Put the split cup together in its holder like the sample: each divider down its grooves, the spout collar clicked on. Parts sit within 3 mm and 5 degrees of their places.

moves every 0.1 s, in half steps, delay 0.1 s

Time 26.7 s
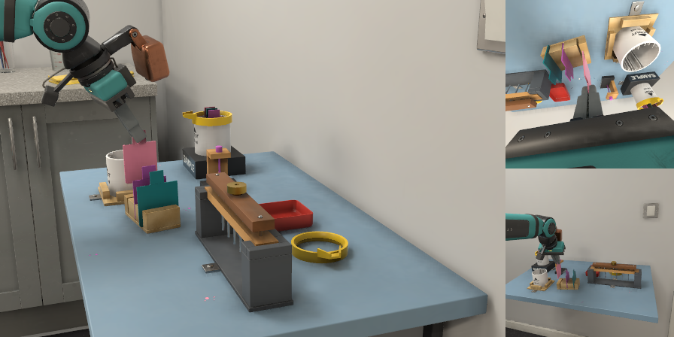C516 R452565526544587523455500589001

R452438613500514500500
R449452616500512500500
R452466611500512500500
R460484592500512500500
R472500566
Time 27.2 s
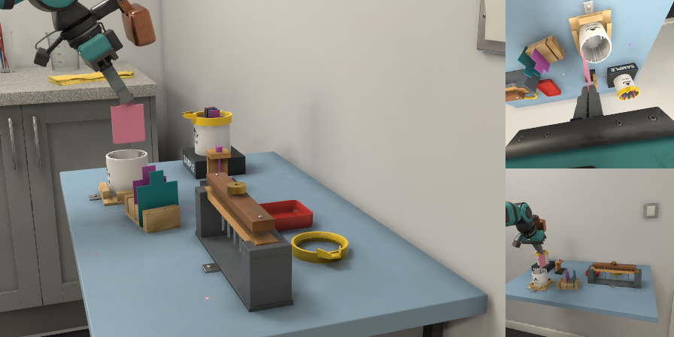C516 R443553547546587517464501593001

R482510538502506501500
hold
hold
hold
hold
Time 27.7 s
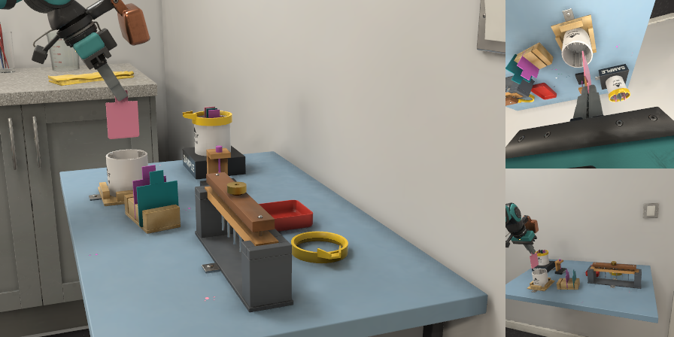C516 R440554556546587516468500595001

R503502488
R508506477
R513512464
R514516458501502498500
R513522460
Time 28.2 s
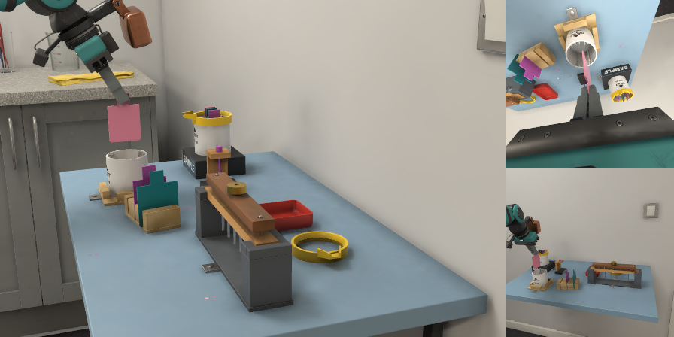C516 R441556553546587516468500595001

R511528465
R506530476
R503532488498500499500
R498534495
R498538499
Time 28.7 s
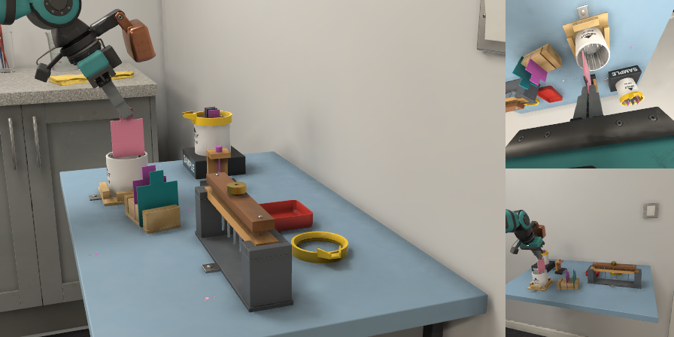C516 R443562547547587515469500595001

R498554499
R498570499
R498572499
R498564499
R498546499
